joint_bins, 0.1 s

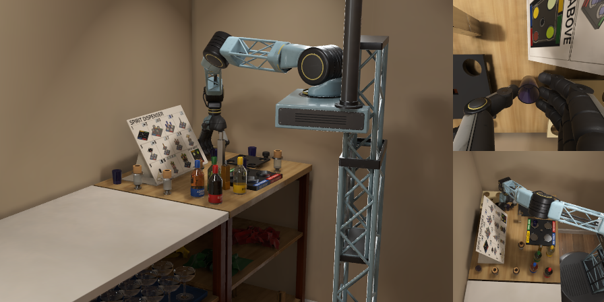R joints 24 85 -47 61 -119 -56 123, 652 -599 50, 0 0 -100, 96 -28 0, 36, tips 0 -31 176, 30 27 178, 0 28 179, -30 27 178. Torso joints 707. Base. Camera -310 2367 827, 28 -93 -24, -96 -29 1

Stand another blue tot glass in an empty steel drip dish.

128 128 128 128 128 128 128 36 128 131 127 128 126 128 128 125 127 128 126 128 128 128 128 128
